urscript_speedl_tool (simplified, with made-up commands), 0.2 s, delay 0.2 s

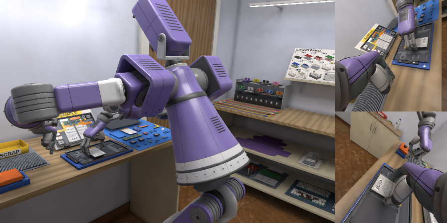R -312 480 1049, 0 100 -1, -67 -1 -75, 53, tips 15 12 124, 23 81 126, 6 81 125, -10 43 55. L -454 439 930, 0 100 0, 5 0 -100, 0, tips 21 -44 80, 17 -46 124, 7 -43 74, -10 -40 66. Base. Camera 1316, 1 25 97, 100 -5 0

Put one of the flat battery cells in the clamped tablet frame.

right: speedl(in_tool([-0.002, -0.002, 0.003, 0.00, 0.00, 0.00]), a=5)
right: rq_move(152)
right: set_thumb([0.000, 0.000, 0.000])
right: set_index([0.000, 0.000, 0.000])
right: set_middle([0.000, 0.000, 0.000])
right: set_ring([0.000, 0.000, 0.000])
left: speedl(in_tool([0.000, 0.000, 0.000, 0.00, 0.00, 0.00]), a=5)
left: rq_move(255)
left: set_thumb([0.000, 0.000, 0.000])
left: set_index([0.000, 0.000, 0.000])
left: set_middle([0.000, 0.000, 0.000])
left: set_ring([0.000, 0.000, 0.000])
set_base([0.000, 0.000, 0.00])
